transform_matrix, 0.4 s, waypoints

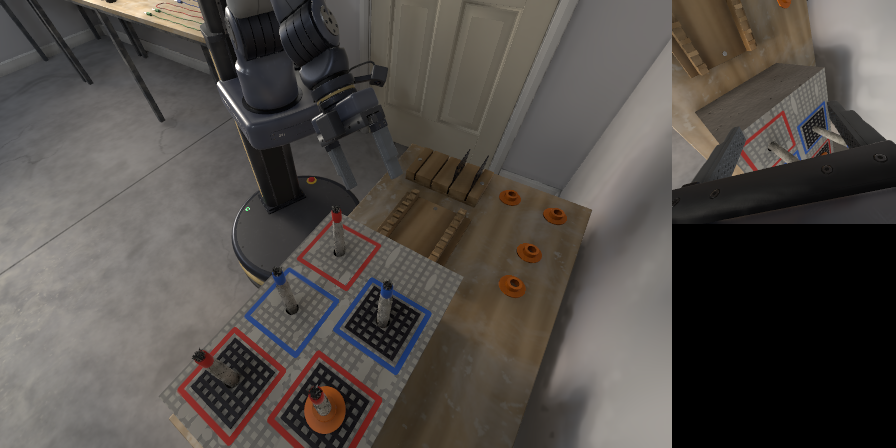R 542 -10 250, 66 4 -75, 70 32 64, 96. Base. Camera 850 -226 609, -56 27 -79, 50 86 -6
matrix: -0.262 0.701 0.663 0.542 0.948 0.317 0.040 -0.010 -0.182 0.639 -0.747 0.250; gripper: 0.096
base: 0.000 0.000 0.000

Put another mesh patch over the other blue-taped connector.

matrix: -0.603 0.410 0.684 0.496 0.602 0.797 0.053 0.095 -0.524 0.444 -0.727 0.210
